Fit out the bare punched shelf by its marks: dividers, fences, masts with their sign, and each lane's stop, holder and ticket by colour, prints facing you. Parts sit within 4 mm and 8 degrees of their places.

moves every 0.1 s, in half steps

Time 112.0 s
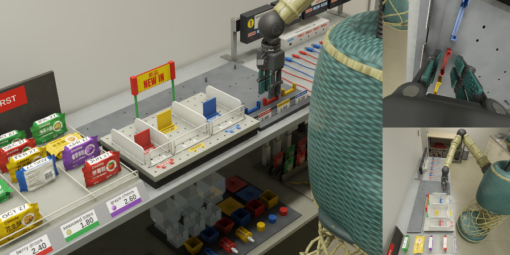C532 R555737692500600500434500575032e649609717

hold
R498524500
R500544498
R500542498
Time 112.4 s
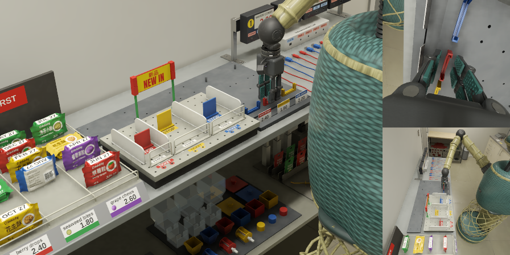C532 R555743692500600500434500575032e646610718

R500526500500500500475
hold
R500502500
hold
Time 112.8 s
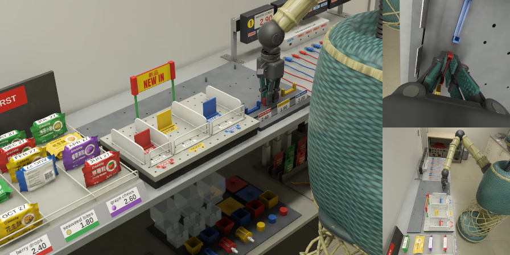C532 R555745692500600500434500575010e644611719

R500496500
R500478500e515496496
R496452497e526484490
R488420486e526466480
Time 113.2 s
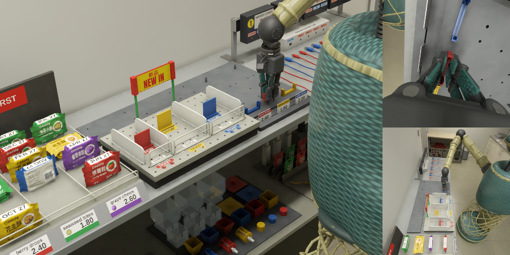C532 R554738692500600500434500575010e647610718

R476400472e515454472
R458406450e481448470
R439422429e444448470
R425446414e412452471
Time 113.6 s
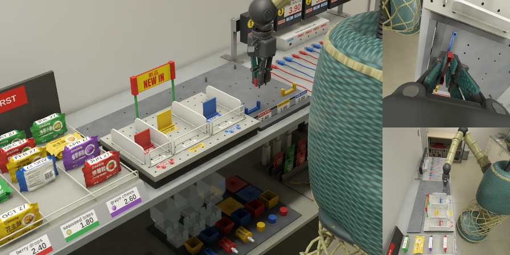C532 R544719680500600500434500575010e643599711

R419468405e393460470
R415478401e384468466
R417484403e386474465
R417484403e387478459
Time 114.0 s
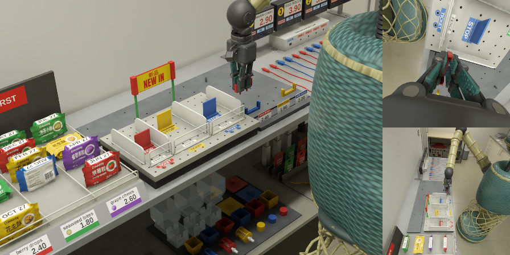C532 R527714660501600500434500575010e620591704

R415486401e388482455
R415486401e393486452
R415484401e395488446
R415484403e402492445
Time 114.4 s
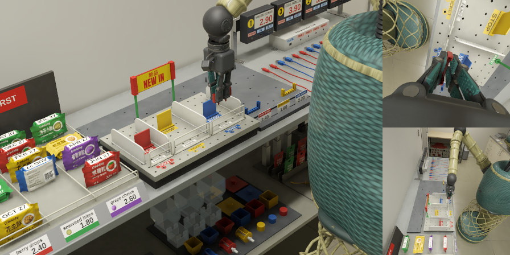C532 R509711639501600500434500575010e596587693

R415486403e404498443
R415486403e407502440
R417486403e411504436
R417486403e414506435
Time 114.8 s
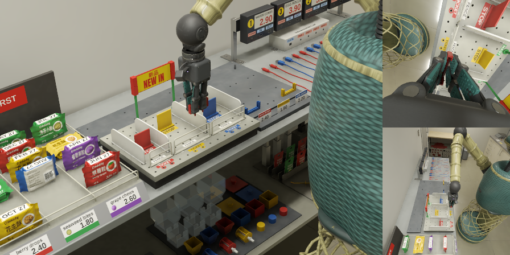C532 R491708618501600500434500575010e576587679

R417492403e414512433
R418512407e412522433
R427532417e415532437
R444550436e426536447
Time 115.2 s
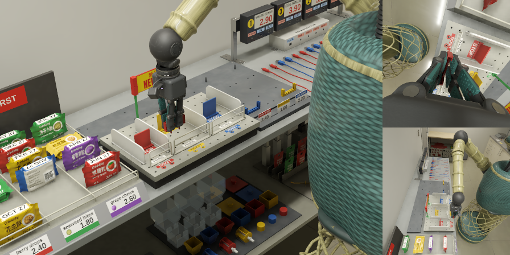C532 R475711599501600500434501575010e557591665

R461564455e440538461
R474576471e448540471
R485580483e457540481
R493570493e467534488
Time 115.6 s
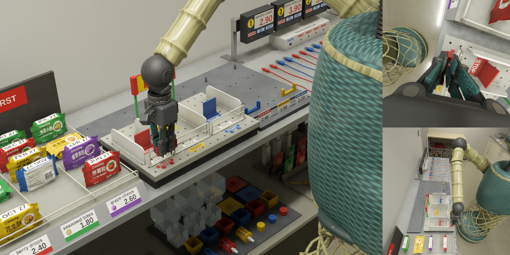C532 R470727593501600500434501575010e545600657

R498552500e479524492
R500528500e488512496
hold
hold
hold
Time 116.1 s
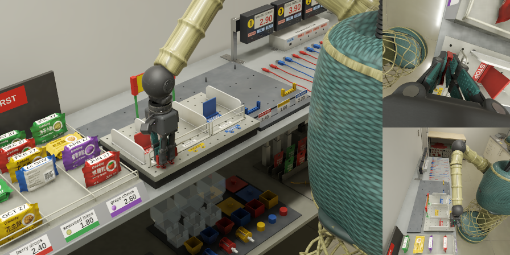C532 R470732593500600500434500575010e542603656

hold
R502504500
R502508500
R502510500
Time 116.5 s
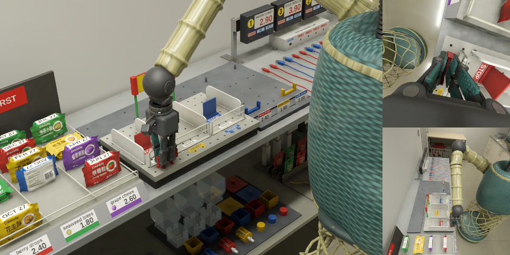C532 R470733593500600500434500575010e542603656

R500510500
R500510500
R500510500
R500510500
